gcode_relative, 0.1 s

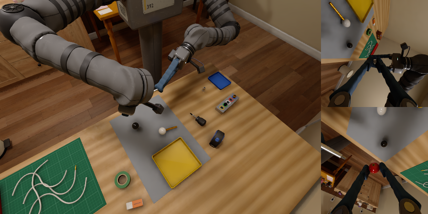R 461 -365 986, -43 -3 -90, 68 -67 -30, 33. L 479 -229 1029, 31 -88 -36, 34 -25 91, 7. Camera 783 -417 1475, -44 28 -86, 53 85 0

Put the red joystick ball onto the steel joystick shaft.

T1 G91 G1 X-7.8 Y5.2 Z7.7 A3.1 B2.8 C8.6 S0.0
T2 G91 G1 X-5.0 Y-2.4 Z4.6 A0.5 B-3.3 C-0.9 S0.2
